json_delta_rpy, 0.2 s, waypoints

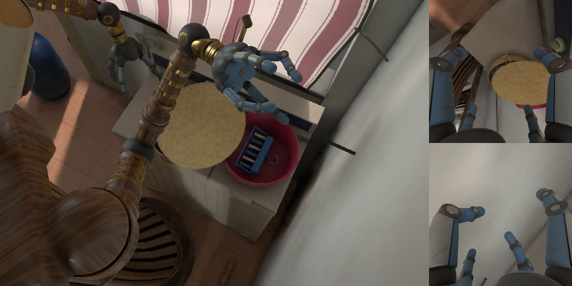R 551 -203 812, 12 -97 22, -97 -16 -17, 67, tips 0 -60 179, 109 0 179, 0 27 179, -109 0 179. L 428 386 245, -3 -39 -92, 75 60 -28, 188, tips 0 104 179, 104 0 179, 0 -104 179, -104 0 179. Camera 203 -456 1532, 22 31 -92, 81 -59 0

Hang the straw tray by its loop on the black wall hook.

{"right": {"position": {"x": 27.8, "y": 4.2, "z": -20.0}, "rotation": {"roll": -13.2, "pitch": -3.4, "yaw": 2.5}, "thumb": {"thumb_x": 0.0, "thumb_y": 0.2, "thumb_z": 0.0}, "index": {"index_x": -0.1, "index_y": 0.0, "index_z": 0.0}, "middle": {"middle_x": 0.0, "middle_y": -0.1, "middle_z": 0.0}}, "left": {"position": {"x": 0.2, "y": -1.0, "z": -0.6}, "rotation": {"roll": 0.1, "pitch": 0.1, "yaw": -0.1}, "thumb": {"thumb_x": 0.0, "thumb_y": 0.1, "thumb_z": -0.5}, "index": {"index_x": -0.1, "index_y": 0.0, "index_z": 0.0}, "middle": {"middle_x": 0.0, "middle_y": 0.1, "middle_z": 0.1}}}
